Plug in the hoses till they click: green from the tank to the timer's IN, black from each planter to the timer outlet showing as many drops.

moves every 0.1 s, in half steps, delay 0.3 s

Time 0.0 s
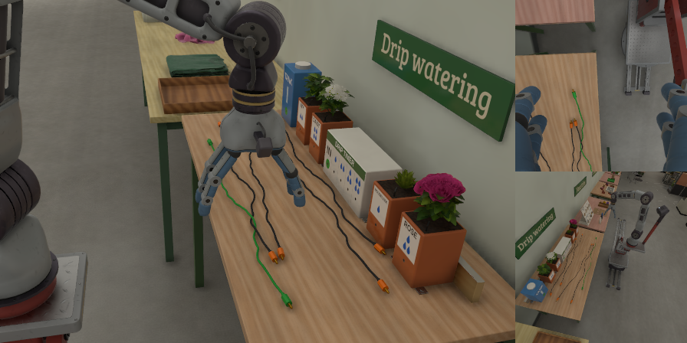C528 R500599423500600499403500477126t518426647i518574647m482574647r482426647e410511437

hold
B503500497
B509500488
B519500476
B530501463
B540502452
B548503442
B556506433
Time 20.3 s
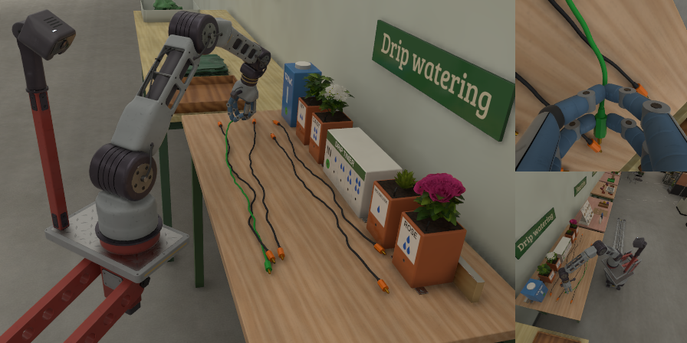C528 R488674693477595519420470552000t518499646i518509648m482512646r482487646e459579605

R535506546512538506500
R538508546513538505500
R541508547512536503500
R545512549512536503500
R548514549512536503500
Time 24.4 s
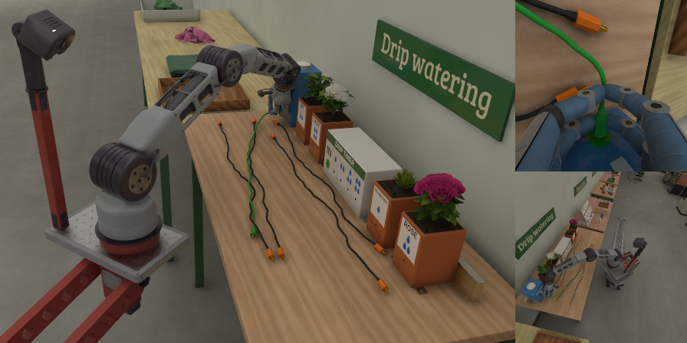C528 R524679722492585552472448581000t518499646i518509648m482511646r482487646e476605615

hold
R520498503
hold
R520498503
R520498503
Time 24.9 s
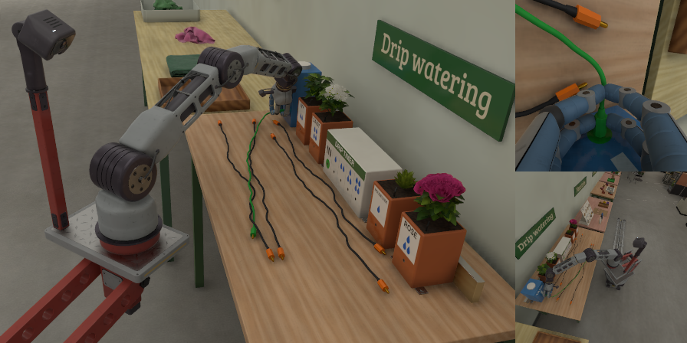C528 R525679722492585552473448581000t518499646i518509648m482511646r482487646e476606615

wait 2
R511498502
R503498498
R498498497
R495498496
hold
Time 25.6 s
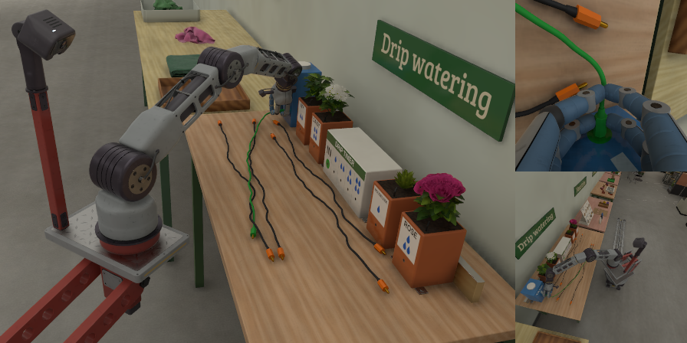C528 R525679722492585552472448581000t518499646i518509648m482511646r482487646e476606615

hold
R498498497
hold
R496498498
R497498500t500527481i500459470m500462475r500537476
R500498500t500509492i500478486m500479488r500521489
Rt500488499i500503497m500502499r500500499
Rt500480501i500513500m500510501r500492501
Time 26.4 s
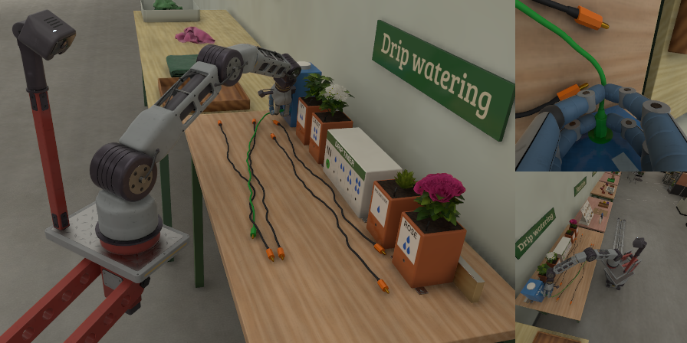C528 R525679722493585552472448581000t518499646i518509648m482512646r482487646e476604614

Rt500479502i500517501m500511501r500491501
Rt500487501i500512502m500509501r500492501
Rt500497500i500504500m500504500r500497500
R499498498t500502500m500501500
R496492491m500499500r500501500
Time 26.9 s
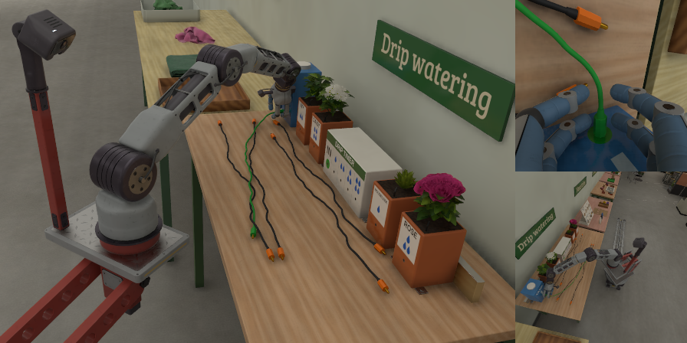C528 R525678722493585552472448581027t518478647i518520646m482521647r482479647e476604614

R490484480
R485476459500502500500
R483474438497506500500
R482476412494512499500
R480486396493520500500
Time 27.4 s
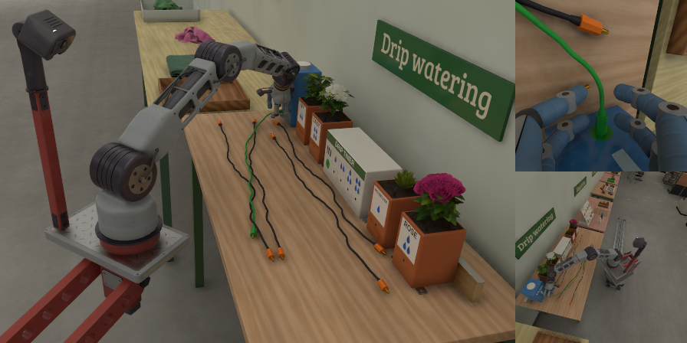C528 R523676719493585553473448581028t518478647i518522646m482522647r482478647e475601613

R482492385493526500500
R485496386490528500500
R485498386488530501500
R485498386488532501500
R486500384488534504500
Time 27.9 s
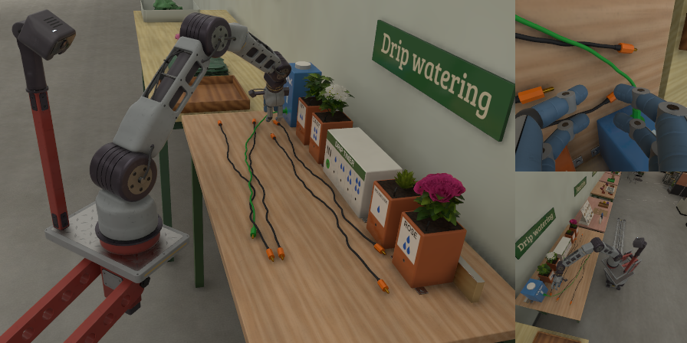C528 R519672695501587550485451586028t518478647i518522646m482522647r482478647e467579599

R487500386488536504500
R489500388488538504500
R487496389488538504500
R489498392487538507500
R490498394487538507500
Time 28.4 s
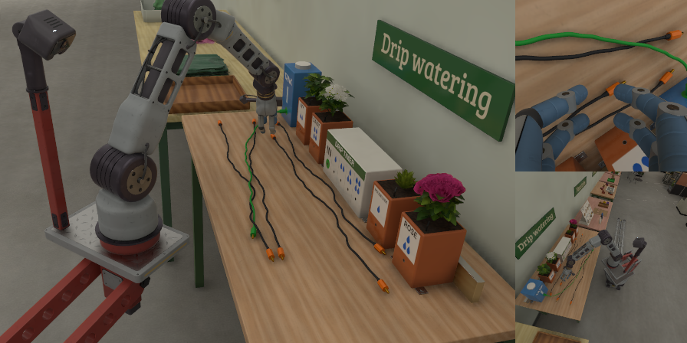C528 R515672667512591540512459590028t518478647i518522646m482522647r482478647e458564583

R493500397489538505500
R491498398490540507500
R492498400490540507500
R494498399491538509500
R494500399491538509500
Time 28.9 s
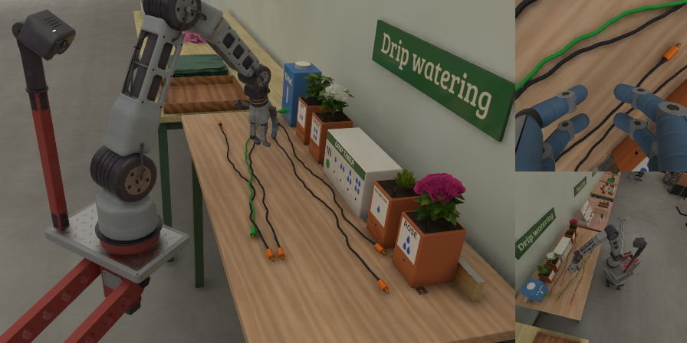C528 R512672639519595527543468584028t518478647i518522646m482522647r482478647e450555570

R494500399493538510500
R494498399493538510500
R496498397493538510500
R496498395493540510500
R495498393495540511500
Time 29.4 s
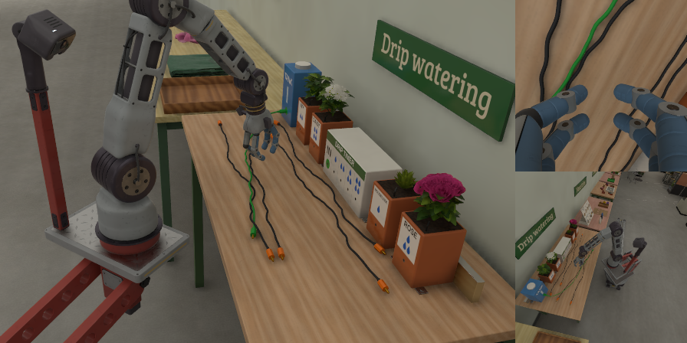C528 R510672613518597514571477566028t518478647i518522646m482522647r482478647e444550558

R495498390495538511500
R496500387495538511500
R496500385498536511500
R496500385498536511500
R496500385500534510500
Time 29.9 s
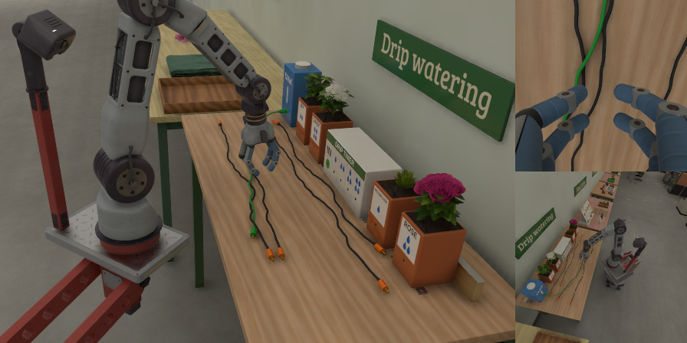C528 R508671586512599505591487539028t518478647i518522646m482522647r482478647e439548548

R495504386499532508500
R495508386499530508500
R494516389499528508500
R495522400500524507500
R496524419499518506500
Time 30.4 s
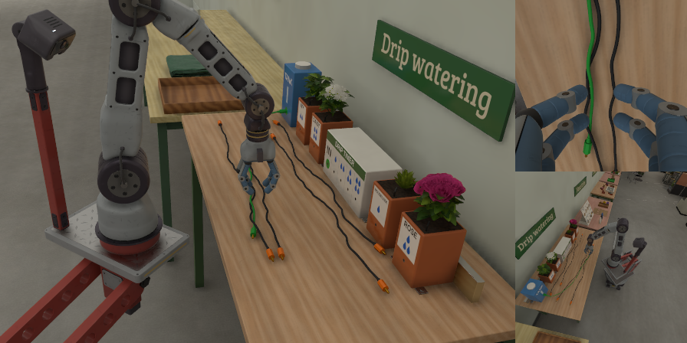C528 R506672557505600503599495510028t518478647i518522646m482522647r482478647e434546540

R496522444498512504500
R498516462498506501500
R499510481
hold
hold
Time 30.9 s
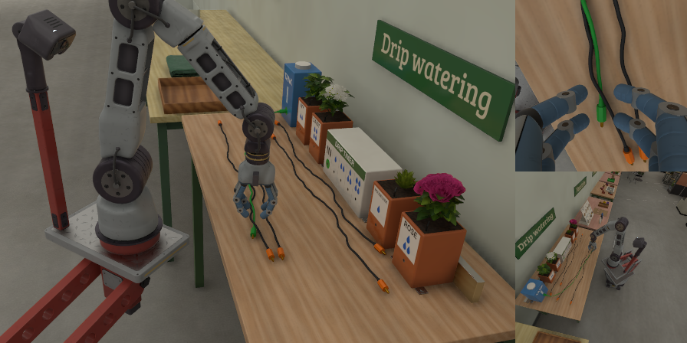C528 R504677536500600504600500493028t518478647i518522646m482522647r482478647e438547536

hold
R500500493
R497502482
R496506466
R493510453
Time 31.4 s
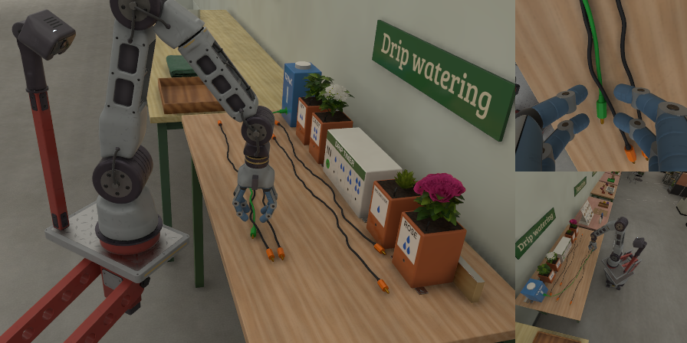C528 R504678535500600503600500493028t518478647i518522646m482522647r482478647e439547536

R492514444500498500500
R491518443
R493526449
R493532459
R494530475
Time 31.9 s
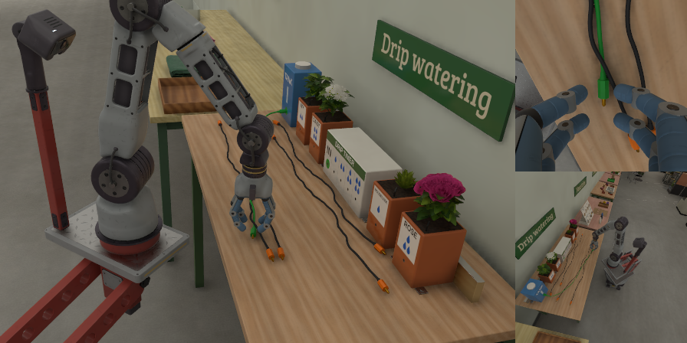C528 R502680524500600504600500494028t518478647i518522646m482522647r482478647e440547534

R499522491
R504514509
R506506523
R505500528
R505498528
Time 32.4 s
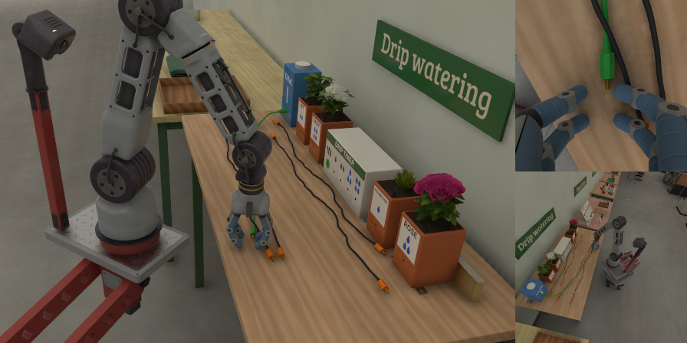C528 R501687517500600504600500494028t518478647i518522646m482522647r482478647e445549530

R505500528
R507500530
R507500530
R504500529
R503500528
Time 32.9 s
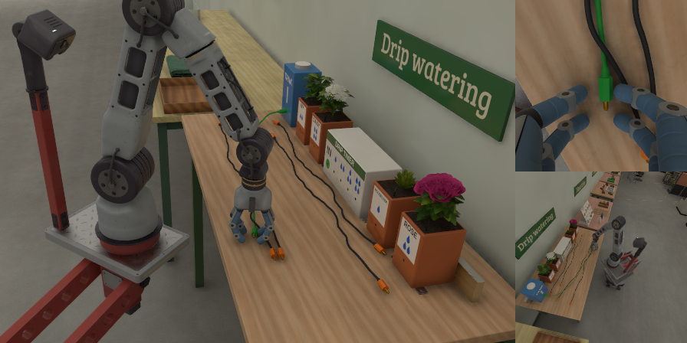C528 R503687524500600503600500494028t518478647i518522646m482522647r482478647e447549532

R503500528
R504500529
R503500528
R501502519i500500501
R500504507
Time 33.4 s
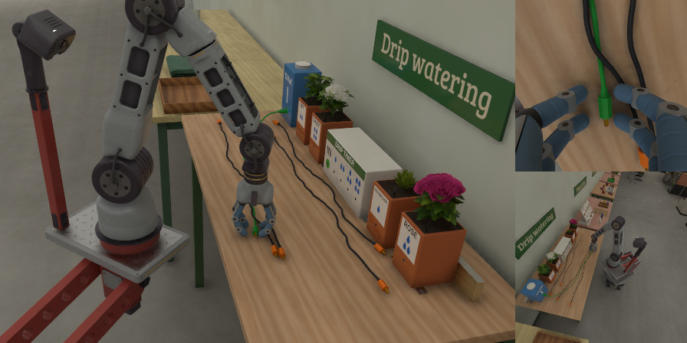C528 R504687531500600503600500494027t518478647i518522646m482522647r482478647e447549534

hold
hold
R498496501500496500500
R500490503500494500500i500501500
R502488513498492501500
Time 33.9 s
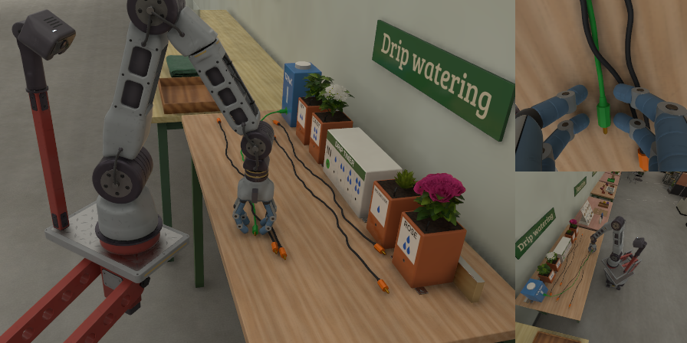C528 R504687534501600503600500494027t518478647i518521647m482522647r482478647e447549535

R505492521498494501500
R504502519501496502500
R501512509
R501514502
R500510500
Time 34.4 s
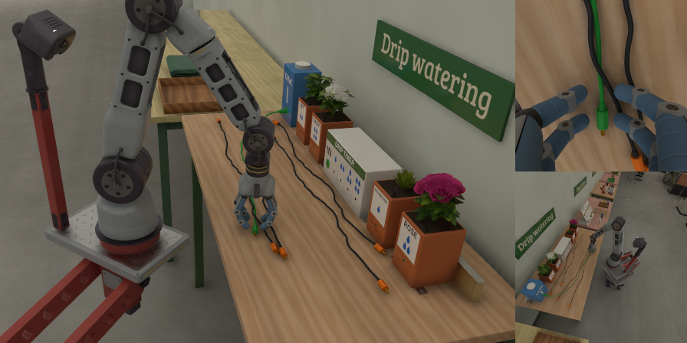C528 R505685537500600503600500499028t518478647i518522647m482522647r482478647e446549536

hold
Rm500501501
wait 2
R495498496m500502502
R495490489
R491490467500502500500
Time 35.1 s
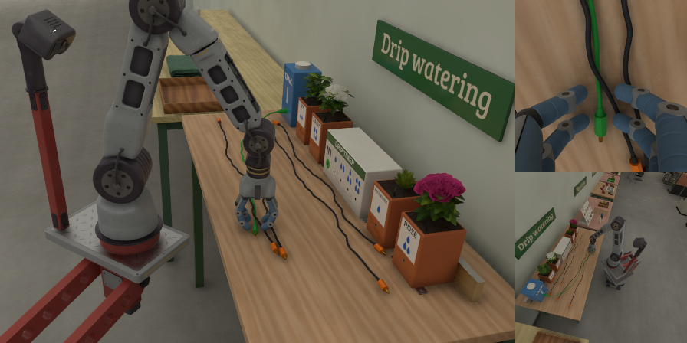C528 R505687538500600503600500499028t518478647i518522647m482521646r482478647e448549537

R493496449
R494506447m500499499
R499512464
R500510490
R501506512
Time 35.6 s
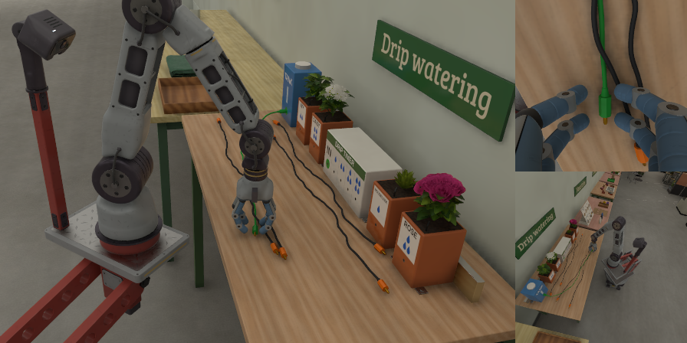C528 R504685531500600503600500498028t518478647i518522647m482523648r482478647e445548535

R501502526
R502500530
R503500532
R504500534
R502502530i500499500
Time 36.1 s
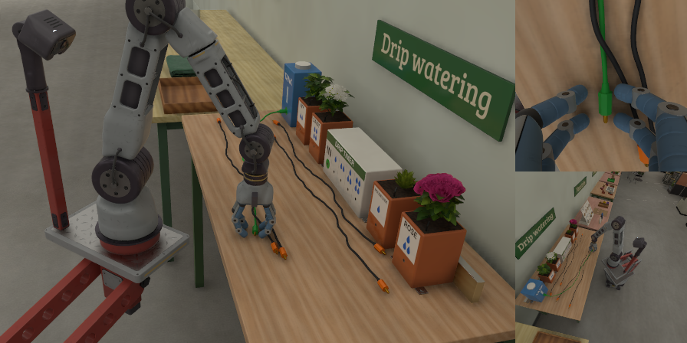C528 R504687531500600503600500498028t518478647i518522647m482522647r482478647e447549534

R501502526
R500502514
R500502507
Ri500500499
hold
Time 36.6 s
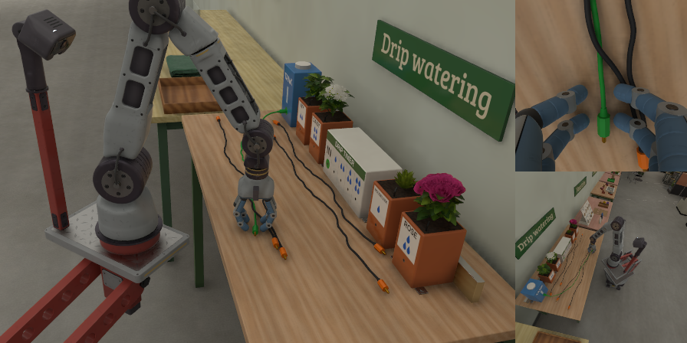C528 R504687538500600503600500498027t518478647i518522647m482522647r482478647e448549537

hold
R500502497t500503500i500498500m500497500r500503500
R503502493t500505500i500497501m500495500r500505500
Rt500505500i500497501
Rt500505500i500496500m500495500r500505500
Rt500505500i500495500m500495500r500505500
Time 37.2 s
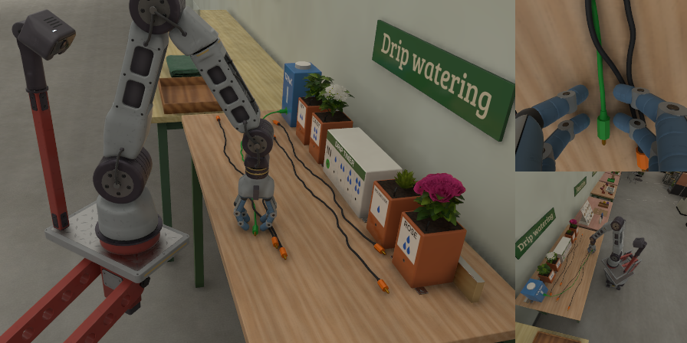C528 R505687538500600503600500498025t518480647i518521646m482521646r482479647e448549537

Rt500505500i500495500m500495500r500505500
Rt500505500i500495500m500495500r500505500
Rt500505500i500495500m500501500r500501500
Rt500505500i500495500m500501500r500500499
Rt500505500i500495500
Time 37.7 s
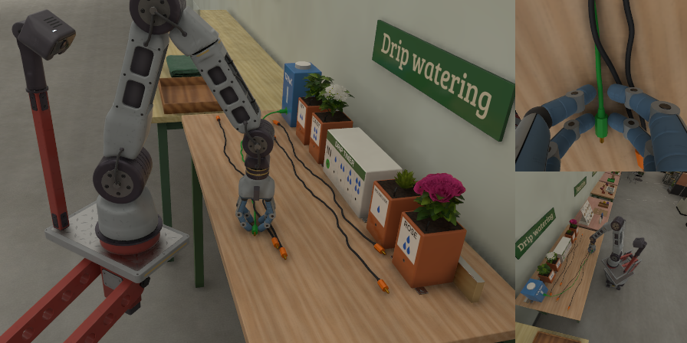C528 R505687538500600503600500498010t518488647i518514647m482515647r482485647e448549537

Rt500505500i500495500
Rt500506499i500494499
Rt500506499i500493499r500499500
Rt500503499i500495499
Rt500514493i500481491m500484494r500515494
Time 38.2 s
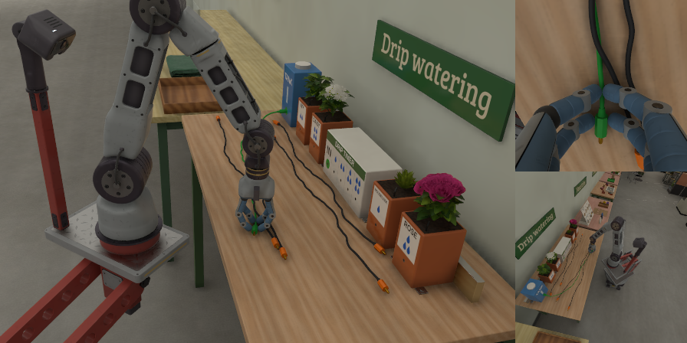C528 R505687538500600503600500498000t518494648i518510648m482515647r482485646e448549537

Rt500525484i500466478m500468482r500532483
Rt500533476i500455464m500458470r500542472
hold
Ri500455465m500459472r500540473
hold
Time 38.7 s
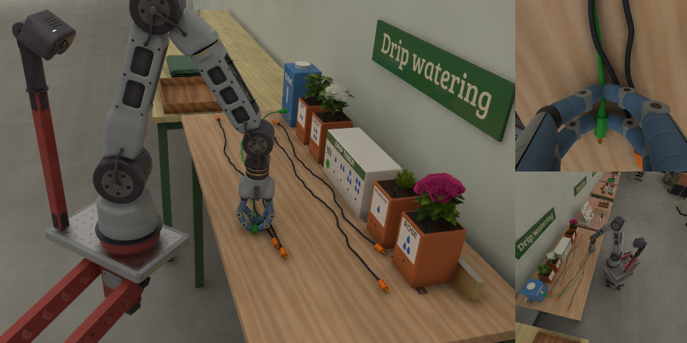C528 R505687538500600503600500498000t519495647i518509648m482513646r482487645e448549536

hold
R500492500
R500478500
R501458502500494500500
R499444506498486501500
R498438511498476501500
R499442516497468500500
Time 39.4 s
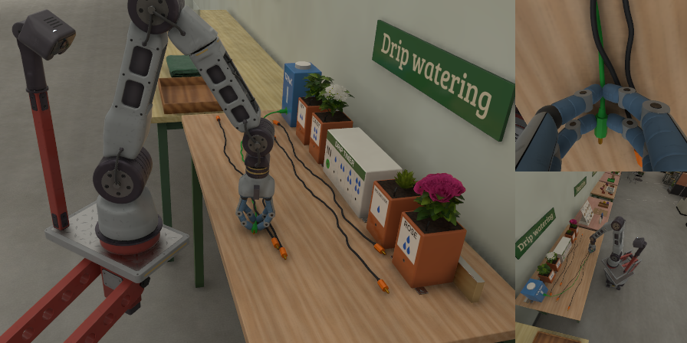C528 R505686538500600503600500498000t519495647i518509648m482512645r482488645e446549537

R500450517497462500500
R500454520497462500500
R501458522497462500500
R501458526497462500500
R504462529497464500500
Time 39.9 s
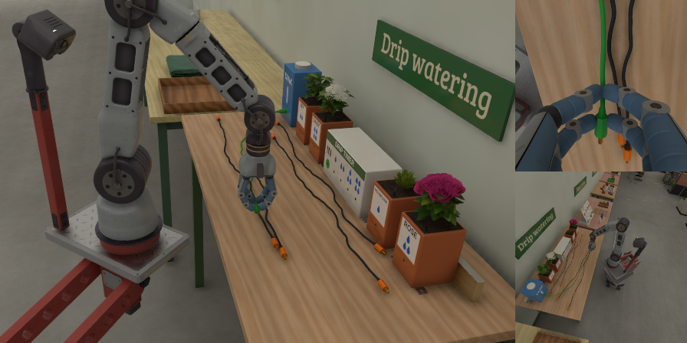C528 R504672541500600501598500520000t519495647i518509648m482512645r482488645e434546537

R504464529499468498500
R503474525500476500500
R504482519500484500500
R501490512
hold
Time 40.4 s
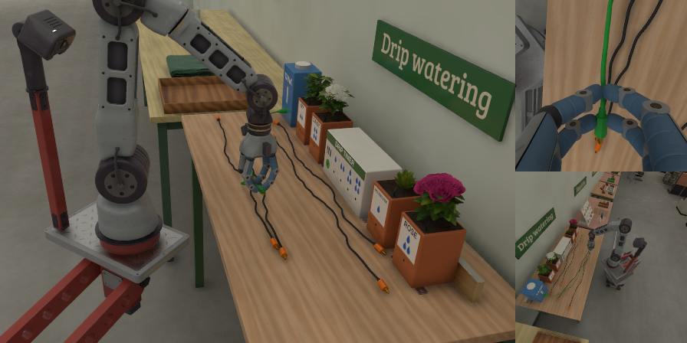C528 R505662547501600499587500549000t519496647i518509648m482512645r482488645e428546538

hold
hold
R507504510
R511506522500498500500
R519510540500490500500
R523514553499480498500
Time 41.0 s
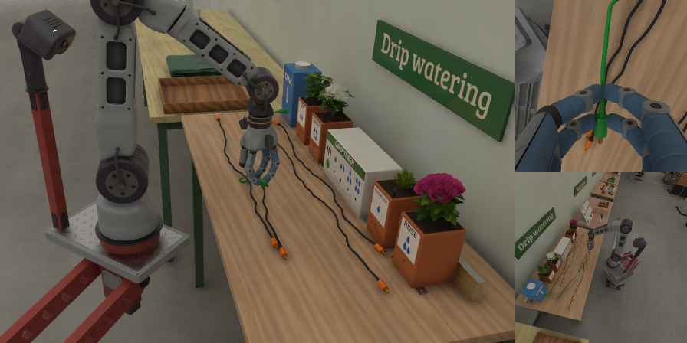C528 R505659550501600499583500555000t519496647i518509648m482512645r482488645e427546538

R528518563499470498500
R528518566499464498500
R528518566500462500500
R528516563502460499500
R526516560502460499500
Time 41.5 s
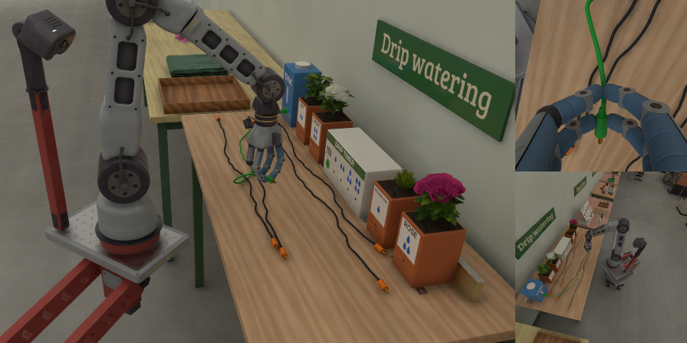C528 R510662560501600498576500565000t519496647i518509648m482512645r482488645e434546541

R525516556500460497500
R524516554499460498500
R524514551500460497500
R524516551500462497500
R526516550500462497500
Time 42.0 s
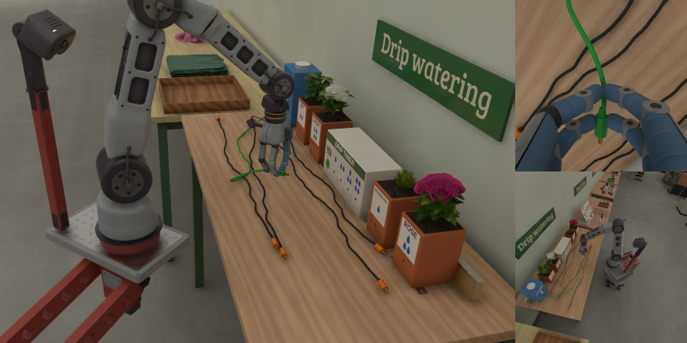C528 R518666575503600498549500587000t519496647i518509648m482512645r482488645e445549547

R529518551500460497500
R532516551502460499500
R534518552502460499500
R540522553500460497500t499531478
R543524553500462497500
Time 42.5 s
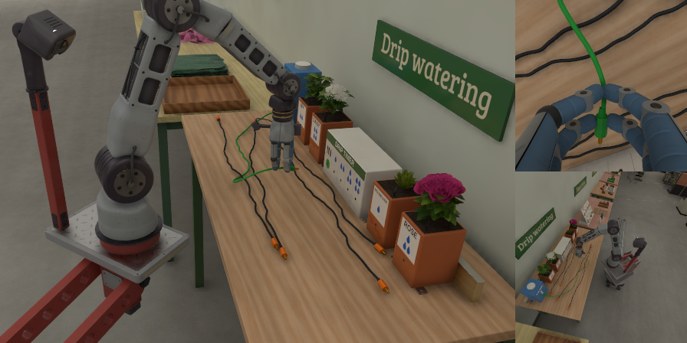C528 R524670588505600499517500599000t519496647i518509648m482512645r482488645e453552554

R547526552500464497500
R549526551502466499500
R547526545502472499500
R536522533502484499500
R523514523
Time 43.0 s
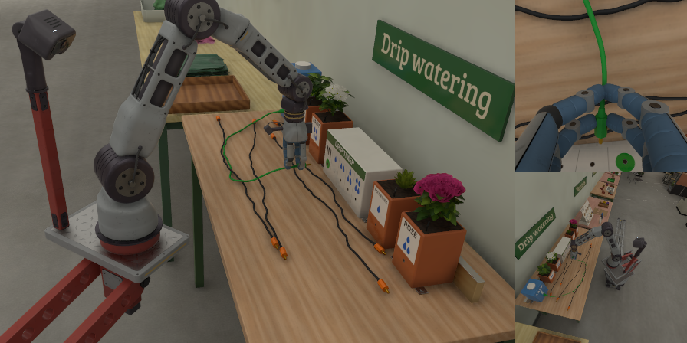C528 R535675601507600501483500599000t519498646i518508647m482512645r482488645e464558562

R513506511
R505502504
hold
R500500500
hold
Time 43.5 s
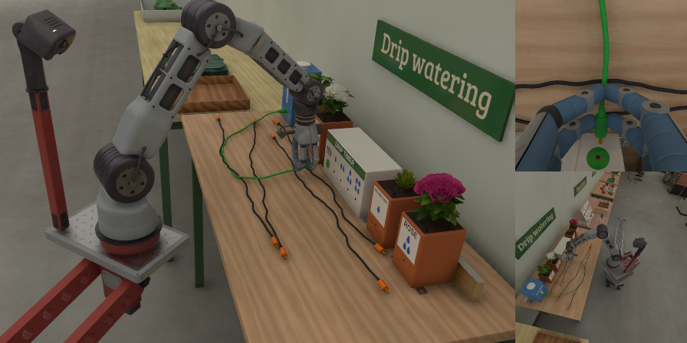C528 R543680609507600502470500595000t519498646i518508647m482512645r482488645e472564568

R503500500
R506500501
R510500503
R511500502
R511500502
R510500500
R511500502
